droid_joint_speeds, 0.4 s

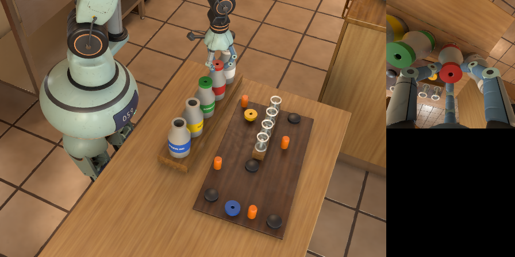R joints -37 19 123 -4 34 -44, 319 239 183, 0 1 -100, 10 99 1, 41, tips 0 -28 146, 24 16 145, -26 13 146. Torso joints 318. Base. Camera 725 -801 1145, -28 59 -76, 90 44 1

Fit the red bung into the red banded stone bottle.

[0.03, -0.14, -0.09, 0.02, 0.23, 0.15, 0.59, 0.000, -0.022, 0.004, 0.021, 0.008, 0.006, -0.016, 0.012, 0.003, 0.001, 0.000, 0.000, 0.000]
